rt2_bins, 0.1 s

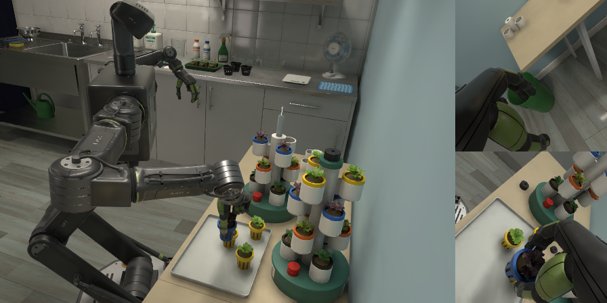R 320 -372 161, 0 -1 -100, 35 94 -1, 46, tips 15 15 125, 24 76 125, 6 76 125, -10 42 56, -22 42 51. L 203 537 213, 0 0 -100, -86 50 0, 62, tips 15 -9 125, 24 -85 125, 6 -85 125, -10 -40 66, -21 -39 59. Base. Camera 216 -1108 734, 11 89 -44, 99 -10 6

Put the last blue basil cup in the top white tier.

0 140 141 137 128 128 134 173 128 128 128 128 128 128 128 128 128 128 128 128 128 128 128 128 128 128 128 128 128 91 128 128 128 128 128 128 128 128 128 128 128 128 128 128 128 128 128 128
